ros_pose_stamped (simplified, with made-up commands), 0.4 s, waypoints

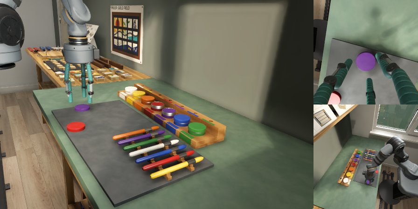R 446 138 856, 0 1 -100, 52 85 1, 66. Base. Camera 183 -732 1158, 54 77 -34, 83 -56 5
pose: {position: {x: 0.4459, y: 0.1384, z: 0.8562}, orientation: {x: 0.272, y: 0.962, z: 0.004, w: 0.001}}
gripper: {position: 0.0657}
base: {forward: 0.0000, left: 0.0000, turn_left: 0.000}

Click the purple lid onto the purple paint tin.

pose: {position: {x: 0.4467, y: 0.1389, z: 0.8254}, orientation: {x: 0.268, y: 0.963, z: 0.002, w: -0.003}}
base: {forward: 0.0001, left: 0.0000, turn_left: 0.000}
